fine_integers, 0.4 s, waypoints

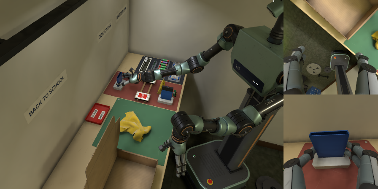R 659 -557 53, 74 -54 -40, -59 -81 0, 69, tips 0 -45 145, 12 42 146, -12 42 146. L 656 237 229, 0 0 -100, 0 -100 0, 126, tips 0 75 145, 12 -74 147, -12 -74 147. Base. Camera 1020 673 1090, -30 -68 -67, -93 35 6
65918,-55706,5326,22553,-7401,14859,6942,0,-4453,14548,1151,4197,14648,-1151,4202,14641,65629,23716,22906,-31402,-7,30,12610,0,7514,14544,1151,-7408,14653,-1152,-7408,14653,0,0,0

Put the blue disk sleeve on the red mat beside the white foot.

65961,-55703,5315,22561,-7391,14870,7582,0,-4852,14555,1151,4587,14666,-1152,4589,14654,65663,23713,22878,-31398,-6,20,12610,0,7516,14544,1152,-7410,14652,-1152,-7410,14652,-21,-2,-1
